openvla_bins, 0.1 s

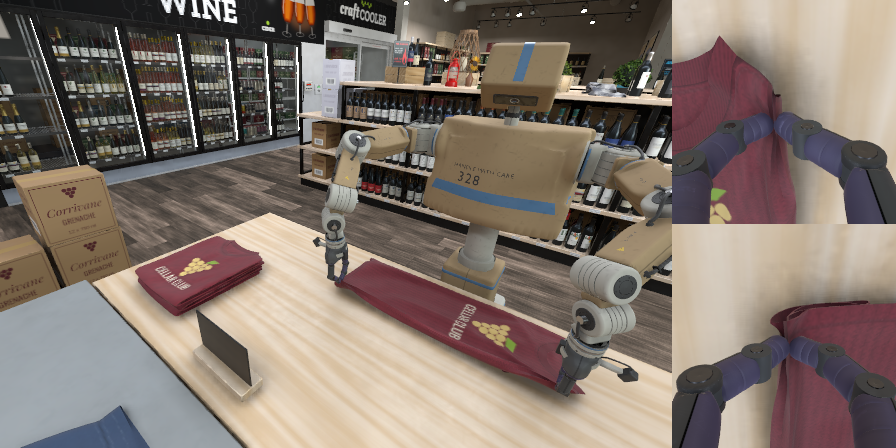R 10 180 1038, 8 83 56, 61 -48 63, 0, tips 0 -4 146, 0 11 146. L 498 361 700, 8 83 56, -62 48 -63, 0, tips 0 2 145, 0 -15 146. Base. Camera 1469, 3 -90 -44

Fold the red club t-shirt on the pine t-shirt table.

126 131 128 128 128 128 0 128 128 128 128 128 128 127 131 127 128 128 128 0 128 128 128 128 128 128 128 128 128
